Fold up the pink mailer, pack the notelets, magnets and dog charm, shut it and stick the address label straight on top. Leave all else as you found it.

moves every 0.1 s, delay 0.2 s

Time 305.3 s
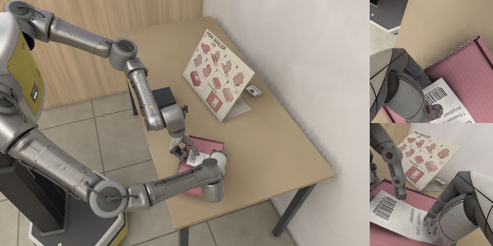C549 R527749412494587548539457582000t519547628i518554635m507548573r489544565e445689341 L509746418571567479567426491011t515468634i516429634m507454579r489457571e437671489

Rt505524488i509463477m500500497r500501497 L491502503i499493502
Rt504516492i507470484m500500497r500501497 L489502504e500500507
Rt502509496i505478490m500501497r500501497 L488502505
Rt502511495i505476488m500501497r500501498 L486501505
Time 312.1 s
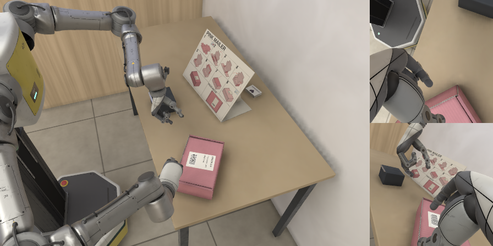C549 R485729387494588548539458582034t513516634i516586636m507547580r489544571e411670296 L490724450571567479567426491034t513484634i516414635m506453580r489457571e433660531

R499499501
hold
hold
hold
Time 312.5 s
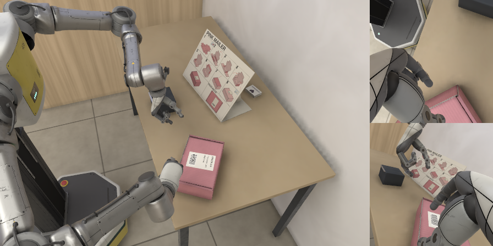C549 R486729387494588548539458582034t513516634i516586636m507547580r489544571e411670296 L490724450571567479567426491034t513484634i516414635m506453580r489457571e433660531

hold
hold
hold
hold
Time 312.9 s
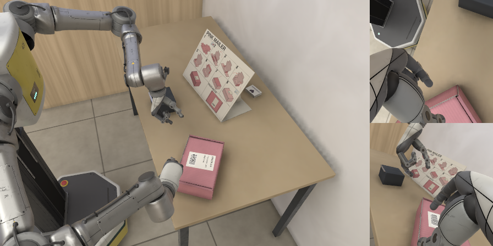C549 R486729387494588548539458582034t513516634i516586636m507547580r489544571e411670296 L490724450571567479567426491034t513484634i516414635m506453580r489457571e433660531

done
